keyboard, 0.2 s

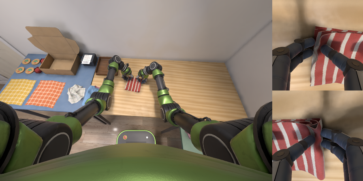R 46 811 510, -13 99 1, 97 13 -20, 9, tips 0 -13 146, 12 14 146, -12 13 147. L -73 811 536, 8 100 0, 98 -8 -20, 12, tips 0 14 145, 12 -13 147, -12 -16 146. Base. Head 0 63. Camera 829, 0 89 45, 100 0 0

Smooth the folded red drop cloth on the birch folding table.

R> a2 f1 j3 x8 thumb 0 3 0 index 0 -4 0 middle 0 -4 0 L> d3 l2 x9 thumb 0 -2 0 index 0 3 -1 middle 0 2 0
